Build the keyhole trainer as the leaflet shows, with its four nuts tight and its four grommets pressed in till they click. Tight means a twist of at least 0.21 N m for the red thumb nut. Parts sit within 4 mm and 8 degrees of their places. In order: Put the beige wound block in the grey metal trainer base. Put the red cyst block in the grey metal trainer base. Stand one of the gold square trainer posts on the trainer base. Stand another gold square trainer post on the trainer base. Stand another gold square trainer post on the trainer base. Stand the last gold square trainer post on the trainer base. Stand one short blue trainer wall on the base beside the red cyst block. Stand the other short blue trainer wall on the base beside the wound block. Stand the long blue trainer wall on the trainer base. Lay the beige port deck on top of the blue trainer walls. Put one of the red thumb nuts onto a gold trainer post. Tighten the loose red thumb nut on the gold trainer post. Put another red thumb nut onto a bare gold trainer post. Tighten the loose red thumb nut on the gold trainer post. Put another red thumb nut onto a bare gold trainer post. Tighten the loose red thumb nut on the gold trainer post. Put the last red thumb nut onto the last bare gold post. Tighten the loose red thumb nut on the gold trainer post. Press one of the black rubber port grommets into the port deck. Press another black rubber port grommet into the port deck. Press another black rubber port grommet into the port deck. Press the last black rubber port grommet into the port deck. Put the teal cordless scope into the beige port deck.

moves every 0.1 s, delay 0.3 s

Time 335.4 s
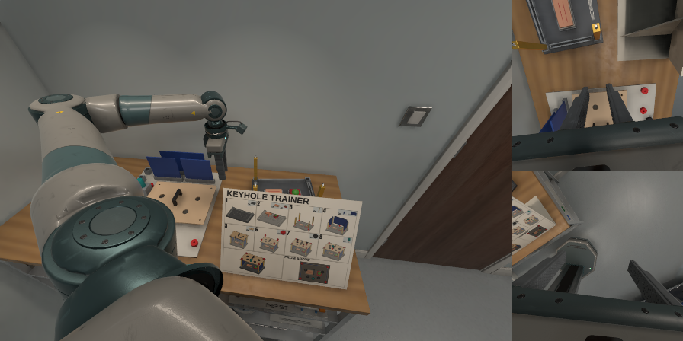C541 R616557259500600500567500426128e638504178 L464627395501600500495500400035e386551354 E547541

L425502507500502501500
L425502507
L425502507
L424502506
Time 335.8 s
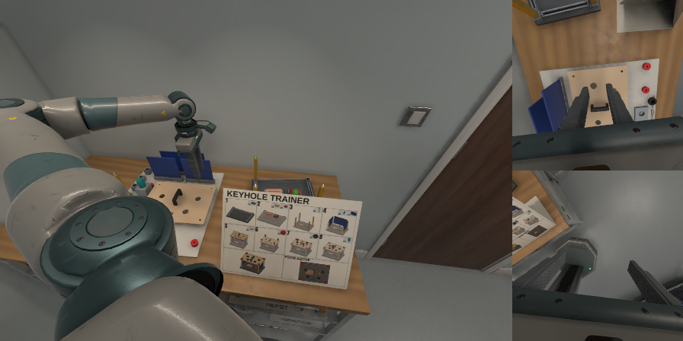C541 R616557259500600500567500426128e638504178 L440628398501600500493500400035e375549341 E547541

L424501507501501501500e485498472
L424501507
L425501507
L424502507500501500500
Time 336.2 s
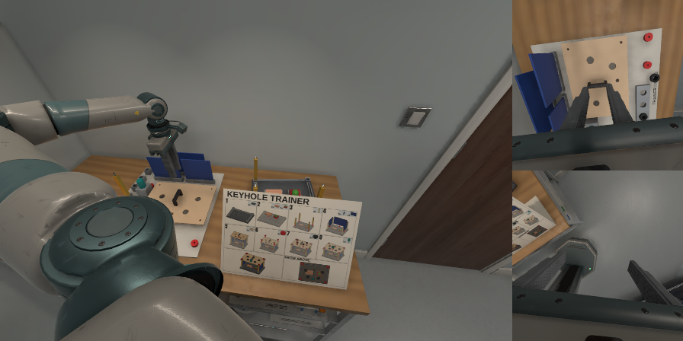C541 R616557259500600500567500426128e638504178 L416630401501600500492500400035e369547330 E547541

L424502507e494502487
L425502507501501501500e496503492
L425502507501501501500e498505497
L427501507e500506501
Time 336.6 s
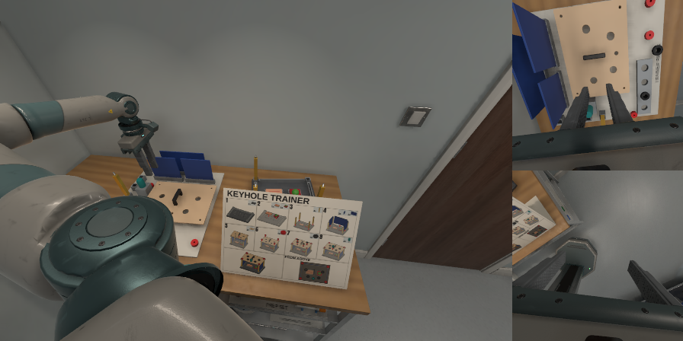C541 R616557259500600500567500426128e638504178 L392630404501600500491500400035e366546324 E547541

L431501506
L442501505
L455500503
L472500502
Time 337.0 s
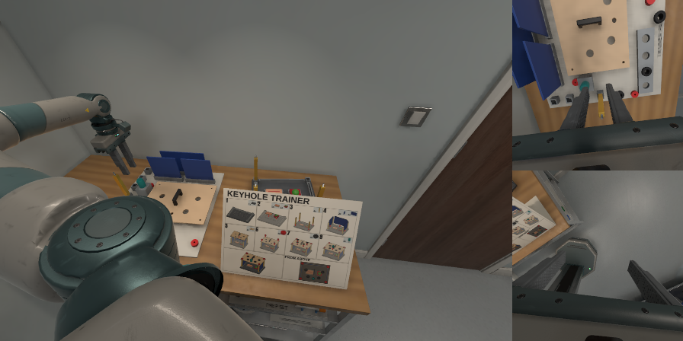C541 R616557259500600500567500426128e639504178 L369631407501600500490500401035e366548324 E547541

L486499500
hold
hold
hold
